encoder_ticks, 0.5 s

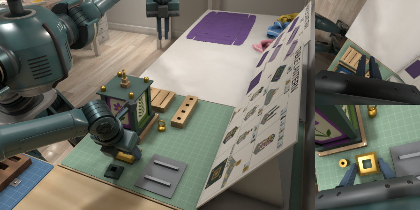R joints 95 50 -101 108 -74 61 -37, 440 -124 17, 0 44 -90, 100 -1 0, 59. L joints 135 61 -110 110 117 -101 -16, 381 283 201, 0 0 -100, 91 42 0, 11. Torso joints 256. Base. Camera 761 -589 563, -35 74 -57, 91 41 -3
3128,2620,900,3279,1209,2740,1627,59,3584,2738,793,3305,3377,897,1861,11,256,0,0,2048

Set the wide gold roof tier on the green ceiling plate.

3158,2623,924,3281,1237,2778,1636,51,3584,2738,793,3305,3377,897,1861,11,256,0,0,2048
